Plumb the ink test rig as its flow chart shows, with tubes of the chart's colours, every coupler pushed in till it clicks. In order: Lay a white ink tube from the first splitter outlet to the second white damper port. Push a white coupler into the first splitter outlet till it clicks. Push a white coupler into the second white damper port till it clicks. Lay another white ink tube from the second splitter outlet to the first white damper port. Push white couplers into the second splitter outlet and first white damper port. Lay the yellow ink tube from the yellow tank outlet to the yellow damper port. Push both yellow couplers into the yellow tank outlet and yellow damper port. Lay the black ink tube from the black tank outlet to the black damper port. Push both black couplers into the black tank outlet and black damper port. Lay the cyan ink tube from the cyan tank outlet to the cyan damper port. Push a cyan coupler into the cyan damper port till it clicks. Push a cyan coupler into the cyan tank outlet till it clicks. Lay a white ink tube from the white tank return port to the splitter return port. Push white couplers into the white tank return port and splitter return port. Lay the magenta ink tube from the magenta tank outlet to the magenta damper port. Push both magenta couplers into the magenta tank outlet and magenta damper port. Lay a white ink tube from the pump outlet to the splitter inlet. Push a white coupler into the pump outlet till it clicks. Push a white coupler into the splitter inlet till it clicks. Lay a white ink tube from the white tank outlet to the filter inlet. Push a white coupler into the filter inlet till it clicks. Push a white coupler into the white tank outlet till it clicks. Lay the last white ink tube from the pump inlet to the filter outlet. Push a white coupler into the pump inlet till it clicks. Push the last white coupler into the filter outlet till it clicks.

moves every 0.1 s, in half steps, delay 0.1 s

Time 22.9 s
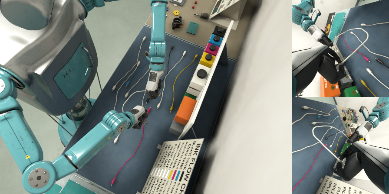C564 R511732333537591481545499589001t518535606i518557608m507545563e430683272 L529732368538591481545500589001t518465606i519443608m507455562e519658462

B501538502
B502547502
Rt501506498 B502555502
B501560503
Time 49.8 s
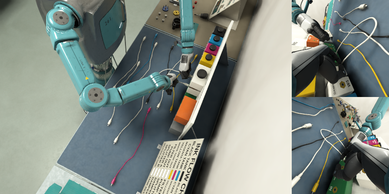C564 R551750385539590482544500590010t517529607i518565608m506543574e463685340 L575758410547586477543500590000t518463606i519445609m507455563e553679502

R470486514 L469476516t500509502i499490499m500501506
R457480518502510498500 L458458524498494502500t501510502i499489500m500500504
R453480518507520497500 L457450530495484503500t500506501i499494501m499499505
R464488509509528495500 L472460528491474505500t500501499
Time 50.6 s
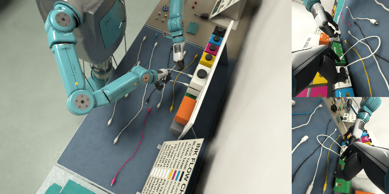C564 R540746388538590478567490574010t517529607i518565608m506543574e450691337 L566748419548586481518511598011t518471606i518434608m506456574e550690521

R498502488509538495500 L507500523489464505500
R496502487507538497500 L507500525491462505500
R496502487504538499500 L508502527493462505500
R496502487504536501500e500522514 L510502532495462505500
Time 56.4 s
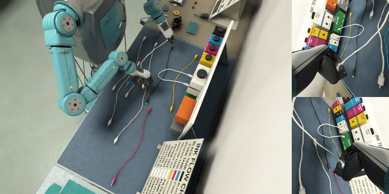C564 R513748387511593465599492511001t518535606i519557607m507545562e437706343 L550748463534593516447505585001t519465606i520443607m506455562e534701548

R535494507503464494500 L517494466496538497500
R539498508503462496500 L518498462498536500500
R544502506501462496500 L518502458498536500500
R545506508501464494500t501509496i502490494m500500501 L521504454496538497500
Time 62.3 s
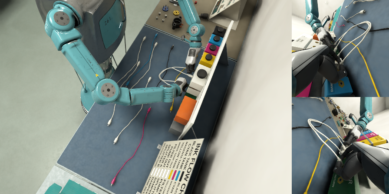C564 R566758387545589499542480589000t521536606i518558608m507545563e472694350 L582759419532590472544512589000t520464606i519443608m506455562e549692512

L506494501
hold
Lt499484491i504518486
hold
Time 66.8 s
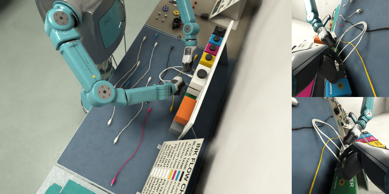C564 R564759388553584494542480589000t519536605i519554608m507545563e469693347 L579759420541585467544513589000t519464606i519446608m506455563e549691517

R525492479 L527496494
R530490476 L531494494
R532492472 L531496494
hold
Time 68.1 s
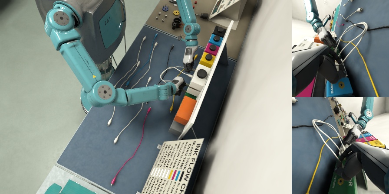C564 R565758387554584494542480589000t519537606i519554608m507545563e469693348 L580758420541585467544513589000t519464606i519446608m506455563e549692516

R503498496 L504500499
R500500498 L500500500
R496500501 L496500501
Lt501484491i503516490
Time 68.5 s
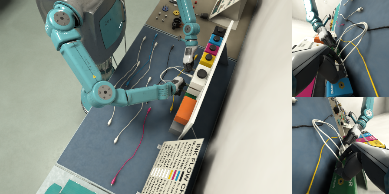C564 R564758387554584493542480588000t518537606i519554608m507545563e469693347 L580758420542585467543513589000t519464606i519446608m506455563e549691517

Rt501514493i503486491 L496502501t500487493i502513492
Rt501513493 Lt500492496i501509495m500500499
Rt501514493 Lt501491496
Ri503485491 Li502509495m500499500
R496500501t502506503i501494503m500500502 Lt502498505i500501505m500500502
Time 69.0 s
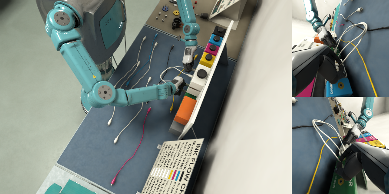C564 R564758388554584493543480588000t518537606i519554608m507545563e468692347 L580758420542585467543513589000t517464606i519446609m506455562e550691517

R493498503t499482517i497521517m500498505 L496498501t500519517i496476517m500501504
R487492506t498465518i496543516m500497509 L487490506t498538517i496461516m500501508
R482486510t498460511i497541509m500499508 L480484509t499536511i497460508e514462514
R480478509500502500500t498472502i499528499m499501506 L478476511500498500500t498525502i500472499m500500506e514456516
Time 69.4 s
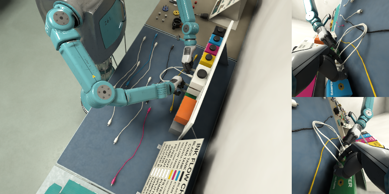C564 R563757388554584493543480588021t517521622i516573625m507543568e468691346 L578758420542585467543513589025t517481622i515426625m506456566e550689518

R477472519t499488499i500526496 L475472509498496502500i500475496m500501505e510464516
R477470521504502499500i499527495e494472487 L473470506496496501500i501474495
R479474519i500524495m500500501e471514488 L475474505498496502500i500478495
R481480507502506500500i500501500e459532488 L482476510498494502500i500501500
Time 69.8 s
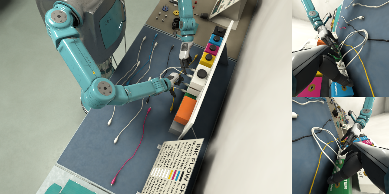C564 R558752391554584493544479588063t515495624i515602624m506544574e468681342 L574753423542585468541514590064t515505624i515397624m506457574e552682522

R481478507504512499500i500493502e452548493 L482478512495490503500i500508502
R479480503506522499500i500491502e441570502 L488480516493478505500i500508502
R482484495508530497500i500495501 L495486520491468507500
R489490490510534497500 L503490519489464507500
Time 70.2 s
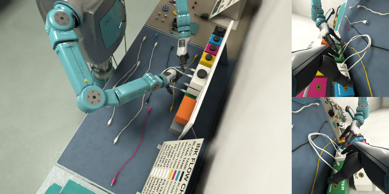C564 R554748392553584491551477583063t515495624i515601625m506544574e458692341 L570748426543585469532518593063t515506624i516399625m506457574e549688529

R493494489510536497500 L506494517489464505500
R493494489510536499500 L508496517491464505500
R490494488508536501500 L507494519493464507500
R490494486506534503500 L507494521497464508500
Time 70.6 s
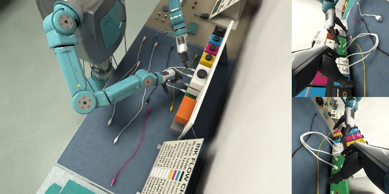C564 R551746390551585484570470565062t515494624i515599625m506544574e449705345 L571747430546585475506525597062t515506624i516400625m506457574e541701535

R490494486503534505500 L509494523499466506500
R488494484503534507500 L510494526501466506500
R486492482503534508500 L510492530503464508500
R487492480503534510500 L510492530507464509500e497508495
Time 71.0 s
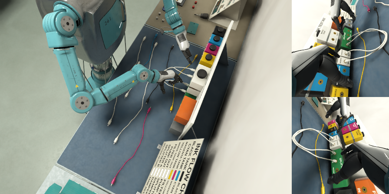C564 R548745386542587475585471544062t515494624i515599625m506544574e445712350 L573745435546587486480526594062t515506624i516400625m506457574e536707537

R486492482500534512500 L512492532509466509500e501502492
R486492482500534514500 L512492532509466507500e502502488
R487492480500534514500 L512492532509466509500
R487492480500532514500 L512492532509466509500
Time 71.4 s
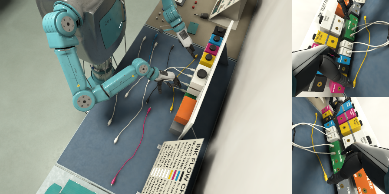C564 R545744382527591468595479520062t515494624i515599625m506544574e447715354 L575744443542591502455519587062t515506624i516400625m506457574e535708535

R487492480500532514500 L514492532509466509500
R487494478500534514500 L514492532509466507500
R487498478500534514500 L514496532509466509500
R487502480500532514500 L514500532509466509500
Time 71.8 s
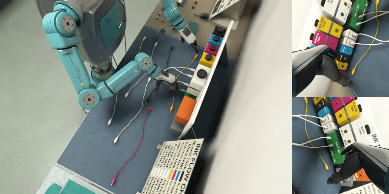C564 R541742377509593464599488496062t515494624i515599625m506544574e452716357 L577742450534593517434511574062t515506624i516400625m506457574e536709532

R489516480500530514500e521502511 L514516530509468509500
R489534480500528512500 L512538528509470507500
R492552485501520508500 L507554519505478505500
R495560493499510504500 L503560508
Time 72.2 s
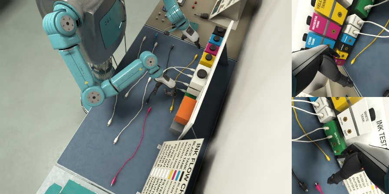C564 R538746372492593464597498474062t515494624i515599625m506544574e457717360 L580746457522593529417502556062t515506624i516400625m506457574e536710528

R498548498 L500550502
R500524502 L500526500
R502506500
hold
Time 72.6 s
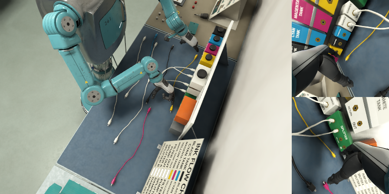C564 R537755372489593464595500470062t515494624i515599625m506544574e455720363 L580755458520593531415501553062t515506624i516400625m506457574e533713528

hold
hold
R507498509505498511500 L498500486507498509500
R516502514507496521500 L498502471514496518500
R523518511505496519500 L505520468514496518500
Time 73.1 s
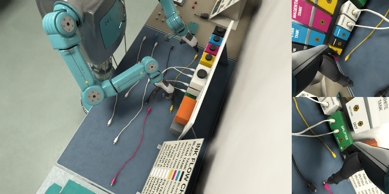C564 R538755372487593465595503470062t515494624i515599625m506544574e456719363 L580755458518593533415498553062t515506624i516400625m506457574e534713526

R523538505504498513500 L510540475508498513500
R516546500503500507500 L510548485
R510542497 L507544495e497504490
R498534502 L495532503500500500500
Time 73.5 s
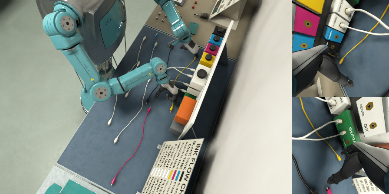C564 R542762374477592468595514472062t515494624i515599625m506544574e463719367 L581762453508592539415486550062t515506624i516400625m506457574e535714516

R485524508 L483520508
R472512512 L470510514
R463504517 L461504521
R459502520 L458502522i500501501
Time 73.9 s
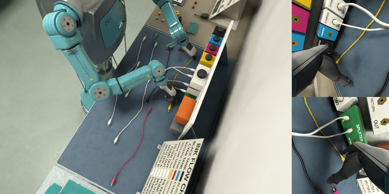C564 R539767375477592468595514472062t515494624i515600625m506544574e460721368 L578767454508592539415486550063t515506624i515400625m506457574e533715518

R461498519e475504490 L461498519
R476482511 L474482510
R493466503 L492466503
R500472498 L500474502
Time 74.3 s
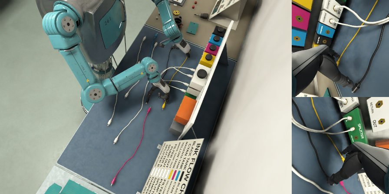C564 R532765379478592468595513472062t515494624i515599625m506544574e455722366 L570766458508592539415486551062t515506624i515400626m506457574e531716523

L502490500
hold
hold
hold
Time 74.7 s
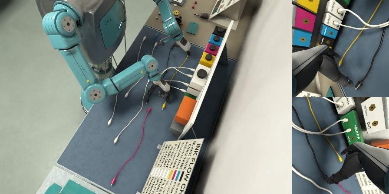C564 R532762378477592468595514472062t515494624i515599625m506544574e456721366 L570762458508592539415486550062t515506624i515401626m506457574e532716523

hold
R510502489499504496500t500506500i500493500 L514500502499494496500t500494500i500504500
R521504477497508492500t500510499i500487495 L530502502495486491500t500490499i500509499
R529506468496510487500t500512493i500487492 L544506504494480487500t500488494i500510496
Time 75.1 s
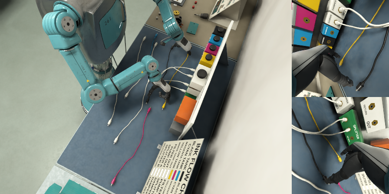C564 R533762377478592468595512470056t515498624i515595625m506544574e456721366 L572762458508592539413488548057t515503624i515404626m506457574e532716523

R531508464494512485500t500513486i501488484 L548508505494478485500t500488488i500509491
R529508468494512487500t500511484i501489487 L542506504494480487500t500488484i500511484
R522506475495510489500t501510488i501490491 L532502503495486489500t501490488i501511486
R512502488t501512494i501490497 L518502503t501488493i501510491
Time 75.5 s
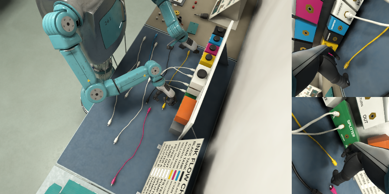C564 R540764370484593466592502462031t516514610i516577609m506544574e457721366 L581764459511593536406498535033t516486611i516420613m506457574e531716520

Rt501510498i501494499 L506500499498498498500t501490497i501510497
Rt501510499i501495500 L500500500t501492499
Ri501495500 Lt501493500i501505500
Rt499497499i500497499m500500499 Lt500497500
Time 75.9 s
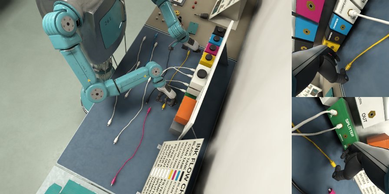C564 R541764369485593466592500461015t517526606i517568608m506544574e458721366 L583764459512593536406500533016t517475607i517431608m506457574e531716520

Rt500496500i500498500m501500500 Lt499503499i500504499m500500499
Rt500500501i500499500m500500501 Li500502500m500499500
Rm500500501 Lt500499500i500502500
Rt501504500 Lm500500501
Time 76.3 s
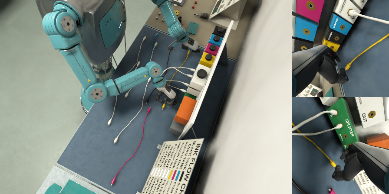C564 R541764369485593466592500461014t517525607i518566607m506543574e458721366 L583764459512593536406500533016t516476606i517434607m506456574e531716520

Rt501504498i501494498m500500499 Lt501496500
Rt500502499i500499500m500500499 Lt501497498i501505498m500500499
Rt500503499i500497499 Lt501492497i502510496m500500497
Rt500500501i499503501m500500501 Lt500501500i500501500m499500500
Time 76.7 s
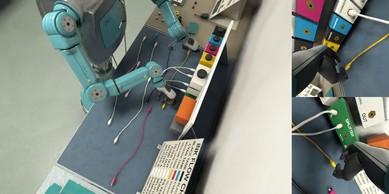C564 R541764369485593466592500461009t518529606i518563607m506543574e458721366 L583764459512593536406500533009t517471605i518437607m506456574e531716520

Rt500499501 Lt500502502i499496502m500500501
R500504498 L500504498t500503502m500500502
R500522498 L500522498
R500540498 L500542498
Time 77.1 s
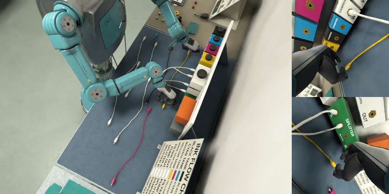C564 R541764369485593466592500461010t517529607i517565607m506543575e458721366 L583764459512593535406500533010t518471607i518436608m506456574e531716520

R500542500 L500544498
R500532500 L498534500e499504496
R500518500 L498518500
hold
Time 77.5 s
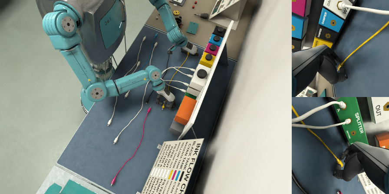C564 R541772369485593466592500461010t517529607i517565607m506543575e457722368 L583772458512593536406500533010t518471607i518435608m506456574e530718518

hold
R500504500t500503500i500498501 L500504500t500497500i500503500
Rt500505500i500496501 Lt500495500i501505500
R500506500i500496501 L500506500
Ri500495500 Li500504501
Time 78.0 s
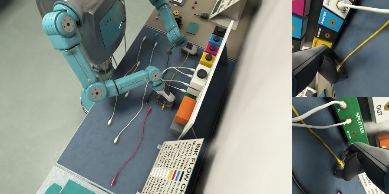C564 R541772369486593466592500461008t517531606i518564608m506543575e457723368 L583773458513593535406500533007t518469606i518437607m506456574e530718518

R498506500i500495500 L500504502i500504501
Rt500501500 Li500504501
Ri500500501 Lt500499499i500502499
R498500500t501504497i501495497m500500498 L498502502t501491495i502508495m500500497
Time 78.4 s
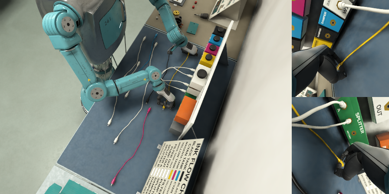C564 R541772369486593466592500461003t517534606i518559607m506543575e457723369 L583772458513593535406500533002t518466607i518442608m506456574e530718518

R496480501t502512493i503488493m500500497 L495478503t502484490i503514490
R489456505t502517490i503483490m500500497 L489452507t502483490i503515490m500500497
R467448516t501512494i501487493m500500497e482494481 L465448517t502486493i503515492m500500497
R442460526t501509496i499490495m500500497e464502481 L437460529t501491497i501511495m500500497
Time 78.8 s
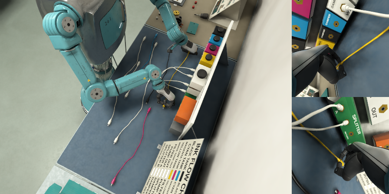C564 R540768369485593466592500461000t518536605i521557607m506543572e456722367 L582768459513593535406500533000t518464604i519442607m506456571e531717520

R420476537t502507498i498492496m500500497e449510487 L415474541t501492497i502510495m500500497
R411486542t503509496i497490494m500500497 L405484545t501490495i502512493m500500497
R409490546t503511494i501488492m500500497 L402490547t502487493i503514491m500500497
R411488544t503513493i501486491m500500497 L404490547502502500500t502486492i503515490m500500497
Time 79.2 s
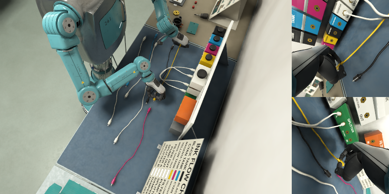C564 R525762376486593466592500461000t517536606i520557608m506543568e446724364 L566761466513593535406500533000t518464606i519443608m506456568e526719530

R421480543500494500500t503515491i502484489m500500497 L424482538502512500500t502484491i504517489m500500497e483492548
R439468542498484500500t503517490i504483489m500500497 L446474525502524500500t502483490i504517488
R475458531498474502500t502517490m500501498 L474472510502534500500m500499498
R511450520500468502500m500501498 L496474499502536500500t502485491i504516489
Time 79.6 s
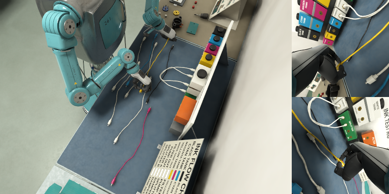C564 R508757386489593465594499466000t519536605i518557607m506544565e436725364 L550757474516593534409501542000t518464605i518443608m506456564e522717541

R530446514500466502500m500501499e532480474 L509474493500538500500t502489494i503512492m500499498
R535446513498464500500t501513493i503487491m500501499e536476473 L513474492500538500500t501493497i502509495m500499498
R535446513498464500500t501509496i502490494m500501498 L515476494500538498500t501494497i502508495m500499499
R535446511500464500500t501506497i502493495m500501499 L515478492500538498500
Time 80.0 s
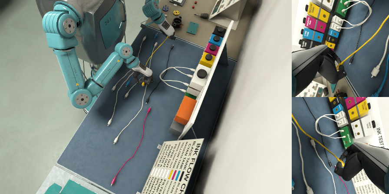C564 R513746389497592462600499490000t518536605i518557607m506545563e441721359 L550752473525592529424500565001t518465605i518443608m506455562e525711548

R536450513500464500500 L518480490500536500500m500500501
R538456516498464498500m500500501 L522484489500536500500
R540464520498466498500 L524490487500538500500
R543468522500466500500 L524492487500538500500
